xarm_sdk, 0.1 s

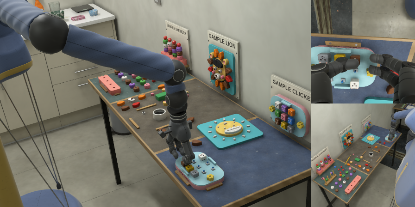R 275 -968 843, 1 1 -100, 34 94 2, 22, tips 0 -21 156, 15 23 160, -15 23 160. Base. Camera -620 -1880 1735, 59 67 -45, 71 -70 -11
arm.set_servo_cartesian([274.7, -968.4, 842.7, 179.1, 0.1, 160.2])
arm.set_gripper_position(122)
arm.move_thumb(0.0, -20.8, 156.2)
arm.move_index(15.2, 23.5, 159.9)
arm.move_middle(-15.2, 23.5, 159.9)
base.move(0.0, 0.0, 0.0)

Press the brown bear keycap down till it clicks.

arm.set_servo_cartesian([274.6, -969.4, 856.5, 177.8, -0.1, 160.2])
arm.set_gripper_position(217)
arm.move_thumb(0.0, -37.8, 167.2)
arm.move_index(15.2, 24.5, 159.9)
arm.move_middle(-15.2, 24.5, 159.9)
base.move(0.0, -0.1, 0.0)
